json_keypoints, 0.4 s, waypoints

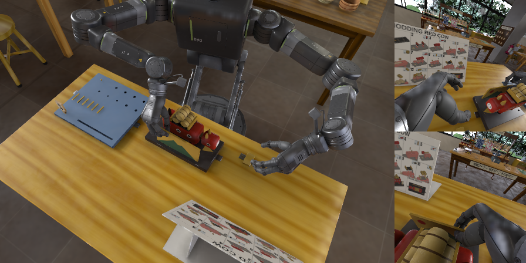R 543 -23 99, 9 35 -93, 95 -30 -2, 1, tips 15 37 124, 24 52 125, 6 54 125, -10 43 56, -22 42 51. L 566 304 155, -19 -78 -60, -98 22 2, 58, tips 15 -10 124, 24 -83 125, 6 -83 125, -10 -40 66, -22 -39 60. Base. Camera 1017 228 900, -53 -15 -83, -29 96 1
{"right": {"points": [533.1, -65.3, 211.4, 533.5, -20.2, 99.7, 553.5, -26.5, 99.2], "thumb": [14.9, 37.2, 123.9], "index": [24.4, 52.2, 125.1], "middle": [6.4, 53.9, 124.9], "ring": [-9.9, 43.1, 55.7], "little": [-22.0, 42.2, 51.0]}, "left": {"points": [588.6, 397.0, 227.1, 528.3, 312.6, 155.3, 604.5, 295.3, 154.1], "thumb": [14.8, -10.1, 124.4], "index": [23.6, -83.0, 125.4], "middle": [6.2, -83.3, 125.0], "ring": [-9.9, -40.0, 66.0], "little": [-21.6, -39.5, 59.6]}, "base": [0.0, 0.0, 0.000]}

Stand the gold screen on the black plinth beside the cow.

{"right": {"points": [530.5, -71.3, 201.8, 532.3, -22.4, 91.8, 551.4, -28.4, 91.3], "thumb": [17.5, 54.2, 117.8], "index": [21.7, 42.9, 121.0], "middle": [5.4, 46.8, 121.0], "ring": [-10.0, 43.3, 55.5], "little": [-21.6, 42.2, 51.1]}, "left": {"points": [588.7, 396.9, 227.2, 528.4, 312.5, 155.3, 604.6, 295.3, 154.1], "thumb": [14.6, -10.7, 124.4], "index": [23.6, -83.2, 125.4], "middle": [6.2, -83.4, 124.9], "ring": [-10.0, -40.2, 65.3], "little": [-21.6, -38.8, 59.8]}}
